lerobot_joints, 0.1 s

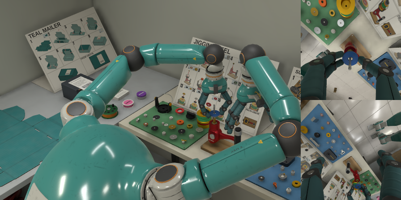R joints 133 67 -69 99 113 -106 -89, 482 -156 254, 1 0 -100, -90 43 0, 126, tips 0 -75 146, 12 74 147, -12 74 147. L joints 127 50 -77 82 -77 95 23, 564 81 152, 0 0 -100, 79 -61 0, 33, tips 0 25 145, 12 -25 146, -12 -24 147. Torso joints 356. Base. Camera -536 -1011 1153, 51 69 -52, 77 -63 -8
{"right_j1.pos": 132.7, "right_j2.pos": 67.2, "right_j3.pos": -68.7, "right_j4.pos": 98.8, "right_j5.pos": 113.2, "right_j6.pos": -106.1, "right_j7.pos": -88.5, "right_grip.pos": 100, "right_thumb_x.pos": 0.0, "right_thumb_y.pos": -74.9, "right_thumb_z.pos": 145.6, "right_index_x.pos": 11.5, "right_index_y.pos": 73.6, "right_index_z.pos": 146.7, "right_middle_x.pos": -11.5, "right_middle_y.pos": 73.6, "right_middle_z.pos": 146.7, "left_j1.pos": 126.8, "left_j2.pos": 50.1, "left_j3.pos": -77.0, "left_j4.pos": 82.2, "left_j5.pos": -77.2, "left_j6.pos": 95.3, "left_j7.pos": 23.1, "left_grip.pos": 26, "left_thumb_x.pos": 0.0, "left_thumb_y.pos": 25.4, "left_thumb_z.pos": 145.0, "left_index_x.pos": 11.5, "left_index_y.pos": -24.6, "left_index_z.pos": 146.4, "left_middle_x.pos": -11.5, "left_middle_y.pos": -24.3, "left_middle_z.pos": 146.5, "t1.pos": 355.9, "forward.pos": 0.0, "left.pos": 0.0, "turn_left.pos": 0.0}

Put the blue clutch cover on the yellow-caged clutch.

{"right_j1.pos": 132.7, "right_j2.pos": 67.2, "right_j3.pos": -68.7, "right_j4.pos": 98.8, "right_j5.pos": 113.2, "right_j6.pos": -106.1, "right_j7.pos": -88.5, "right_grip.pos": 100, "right_thumb_x.pos": 0.0, "right_thumb_y.pos": -74.9, "right_thumb_z.pos": 145.6, "right_index_x.pos": 11.5, "right_index_y.pos": 73.6, "right_index_z.pos": 146.8, "right_middle_x.pos": -11.5, "right_middle_y.pos": 73.6, "right_middle_z.pos": 146.8, "left_j1.pos": 125.3, "left_j2.pos": 50.2, "left_j3.pos": -77.4, "left_j4.pos": 83.3, "left_j5.pos": -78.2, "left_j6.pos": 93.8, "left_j7.pos": 23.6, "left_grip.pos": 14, "left_thumb_x.pos": 0.0, "left_thumb_y.pos": 17.3, "left_thumb_z.pos": 142.7, "left_index_x.pos": 11.5, "left_index_y.pos": -18.3, "left_index_z.pos": 144.7, "left_middle_x.pos": -11.5, "left_middle_y.pos": -19.4, "left_middle_z.pos": 144.7, "t1.pos": 355.9, "forward.pos": -0.2, "left.pos": 0.1, "turn_left.pos": 0.0}
